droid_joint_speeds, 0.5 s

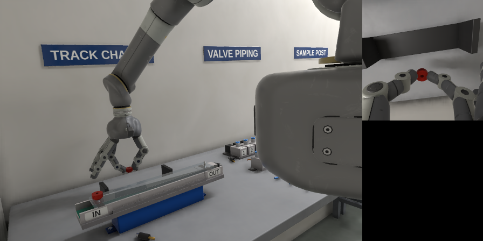R joints 35 67 24 70 -46 57 -72, 695 -243 78, 1 -1 -100, 61 79 0, 16, tips 0 -22 174, 30 113 167, 0 18 177, -30 114 166. Torso joints 899. Base. Camera 111 346 361, 51 -84 -17, -86 -51 -7

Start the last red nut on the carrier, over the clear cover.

[0.47, -0.46, 0.21, 0.77, -0.13, -0.19, -0.82, 0.99, 0.000, 0.000, 0.000, 0.000, -0.021, 0.011, 0.000, 0.000, 0.000, 0.000, -0.023, 0.014, 0.000, 0.000, 0.000, 0.000]
